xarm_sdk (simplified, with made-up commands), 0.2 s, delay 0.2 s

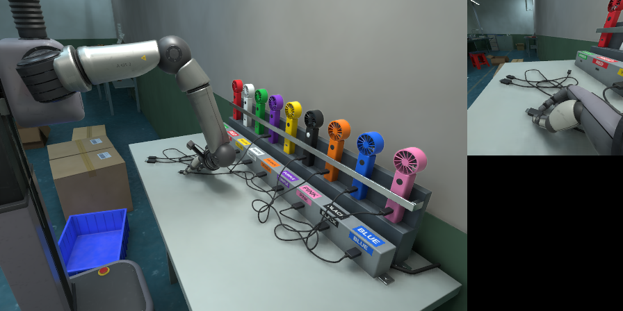R 389 -135 811, -60 42 -68, 58 81 -1, 2, tips 13 29 105, 13 50 105, 6 37 56, -8 34 50. Base. Camera 107 -941 1269, 45 78 -43, 87 -49 1
arm.set_servo_cartesian([388.8, -135.1, 811.0, -179.3, -47.2, 143.8])
arm.set_gripper_position(25)
arm.move_thumb(13.3, 28.5, 104.6)
arm.move_index(13.1, 50.3, 105.5)
arm.move_middle(5.6, 36.7, 56.1)
arm.move_ring(-8.4, 34.0, 50.0)
base.move(0.0, 0.0, 0.0)

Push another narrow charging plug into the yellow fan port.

arm.set_servo_cartesian([393.6, -140.5, 821.3, -179.9, -46.9, 135.3])
arm.set_gripper_position(0)
arm.move_thumb(13.3, 32.5, 103.6)
arm.move_index(14.1, 46.3, 104.5)
arm.move_middle(5.5, 36.6, 56.6)
arm.move_ring(-8.4, 34.5, 50.5)
base.move(0.0, -0.2, 0.0)
